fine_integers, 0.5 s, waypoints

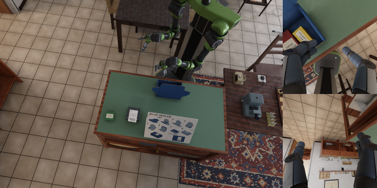R 385 -327 168, 50 -32 -80, 45 89 -7, 126, tips 0 -75 146, 12 74 147, -12 74 147. L 463 43 161, 30 0 -95, 4 -100 1, 64, tips 0 41 145, 12 -40 146, -12 -40 147. Base. Camera 1300 647 1797, -31 -30 -90, -77 64 5
38492,-32698,16751,5589,24617,-2836,12610,0,-7494,14571,1152,7404,14678,-1151,7413,14684,46326,4260,16096,30998,686,4836,6386,0,4095,14505,1152,-3977,14641,-1151,-4025,14654,0,0,0

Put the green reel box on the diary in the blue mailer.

38450,-32721,16761,5592,24620,-2819,12610,0,-7513,14598,1152,7394,14685,-1151,7404,14691,46280,4239,16114,31012,685,4838,6411,0,4108,14503,1152,-3963,14642,-1152,-4075,14655,2262,-8009,2237
